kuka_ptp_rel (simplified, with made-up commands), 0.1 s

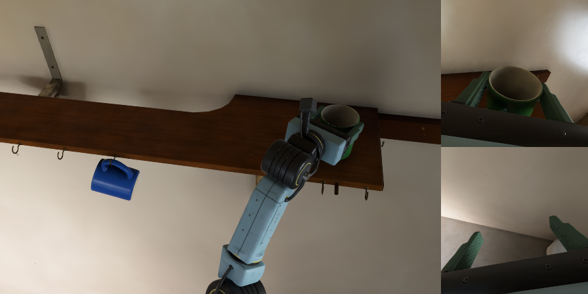R joints 17 48 -9 135 -131 79 19, 444 -249 1263, 69 30 -66, 41 -91 1, 110. L joints 120 25 -49 55 -106 70 4, 592 197 1828, 88 -45 -17, -46 -89 -2, 78. Torso joints 542. Camera -138 274 2421, 71 17 -69, 21 -98 -4

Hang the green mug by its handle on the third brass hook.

R: PTP_REL {A1 0.05, A2 -0.03, A3 -0.05, A4 0.03, A5 -0.04, A6 0.05, A7 0.04}
L: PTP_REL {A1 -0.20, A2 0.31, A3 1.92, A4 -1.85, A5 3.67, A6 1.28, A7 -4.40}
L: GRIP(67.8)
